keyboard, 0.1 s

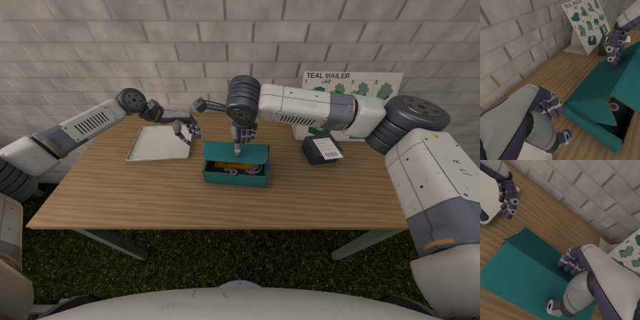R -3 404 402, -2 99 -17, 9 17 98, 60, tips 15 9 125, 21 84 125, 4 84 125, -13 84 122, -28 86 109. L -178 444 480, 35 91 -24, -61 2 -79, 30, tips 15 -25 124, 21 -70 125, 4 -69 125, -13 -70 121, -27 -71 109. Base. Head 0 50. Camera 1365, 0 77 64, 100 0 0

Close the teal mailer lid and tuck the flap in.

R> x1 L> d9 f1 w8 i2 e6 j2
